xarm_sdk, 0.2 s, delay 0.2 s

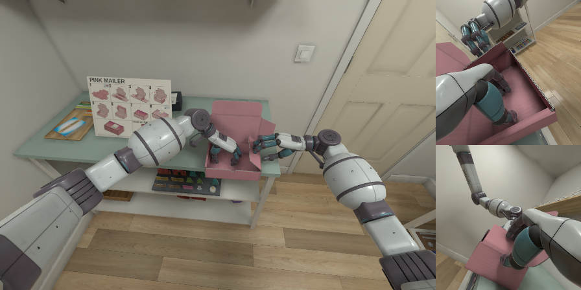R 682 -125 902, -1 74 -68, -1 68 74, 48, tips 21 24 153, 29 93 154, 6 92 154. L 689 29 823, 0 0 -100, -2 100 0, 52, tips 21 -21 153, 30 -94 154, 6 -94 154. Base. Head 6 47. Camera 168 8 1484, 68 7 -73, 10 -99 0
right.set_servo_cartesian([681.5, -124.9, 901.8, 132.6, 0.2, -179.0])
right.set_gripper_position(342)
right.move_thumb(21.3, 24.2, 153.0)
right.move_index(29.3, 92.6, 154.1)
right.move_middle(5.7, 92.5, 154.3)
left.set_servo_cartesian([689.5, 28.7, 823.0, 179.9, 0.1, -178.9])
left.set_gripper_position(373)
left.move_thumb(20.8, -21.2, 153.3)
left.move_index(29.9, -93.8, 154.5)
left.move_middle(6.0, -93.9, 154.1)
base.move(0.0, 0.0, 0.0)
head.move(5.8, 46.9)

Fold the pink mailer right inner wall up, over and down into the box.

right.set_servo_cartesian([684.1, -119.3, 896.9, 140.8, -0.2, -179.5])
right.set_gripper_position(349)
right.move_thumb(21.2, 23.6, 153.0)
right.move_index(29.9, 94.0, 155.1)
right.move_middle(5.7, 92.1, 154.4)
left.set_servo_cartesian([689.8, 29.3, 807.1, 179.2, 0.2, -178.7])
left.set_gripper_position(442)
left.move_thumb(20.1, -18.2, 153.5)
left.move_index(29.9, -106.2, 155.2)
left.move_middle(6.0, -94.5, 154.2)
base.move(-0.1, 0.1, 0.0)
